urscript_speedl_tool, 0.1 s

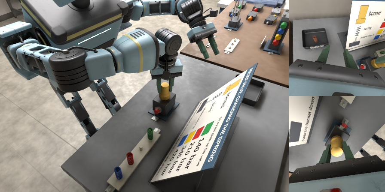R 62 531 591, 0 100 1, -99 0 -14, 34. L 261 457 718, 38 65 -66, -87 0 -49, 44. Base. Camera 646, -2 69 72, 100 4 0

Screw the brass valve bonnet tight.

speedl(in_tool([0.000, -0.001, -0.003, 0.01, -0.03, 1.42]), a=5) # right
rq_move(255) # right
speedl(in_tool([0.000, 0.000, 0.000, 0.00, 0.00, 0.00]), a=5) # left
rq_move(153) # left
set_base([0.000, 0.000, 0.00])
